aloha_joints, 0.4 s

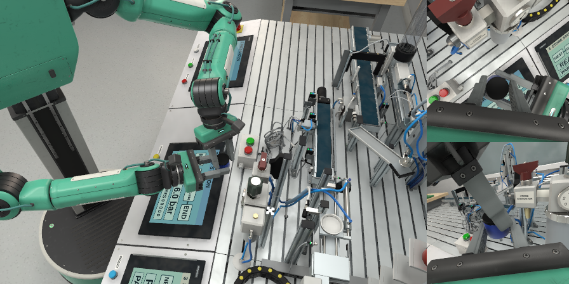R joints 29 -10 -67 72 -110 10 -47, 485 370 203, 29 95 -8, 96 -29 -1, 38. L joints 14 64 -26 125 50 -81 -139, 490 369 231, 35 -1 -94, -3 -100 0, 39. Torso joints 807. Camera 944 33 1017, -52 35 -78, 56 83 0
[0.242, 1.119, -0.446, 2.190, 0.878, -1.415, -2.421, 0.36, 0.499, -0.167, -1.163, 1.254, -1.922, 0.175, -0.824, 0.35, 0.807]

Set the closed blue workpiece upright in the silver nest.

[0.242, 1.119, -0.446, 2.190, 0.874, -1.418, -2.418, 0.00, 0.501, -0.163, -1.166, 1.255, -1.916, 0.174, -0.826, 0.62, 0.807]
